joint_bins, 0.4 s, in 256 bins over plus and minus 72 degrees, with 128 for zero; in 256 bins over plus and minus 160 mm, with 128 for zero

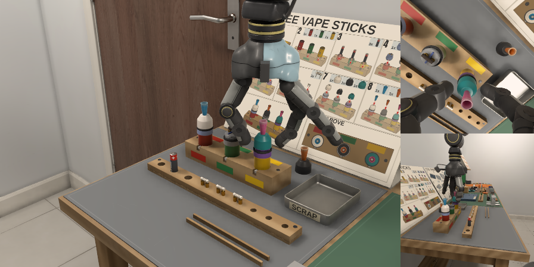R joints -12 35 0 108 1 37 57, 678 131 103, 0 1 -100, 70 -72 0, 42, tips 0 -34 176, 30 118 163, 0 31 178, -30 123 158. Torso joints 499. Camera 145 -393 448, 54 73 -42, 79 -61 -3

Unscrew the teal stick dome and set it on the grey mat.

121 128 119 128 137 129 157 44 128 133 128 128 128 128 128 123 128 128 128 128 128
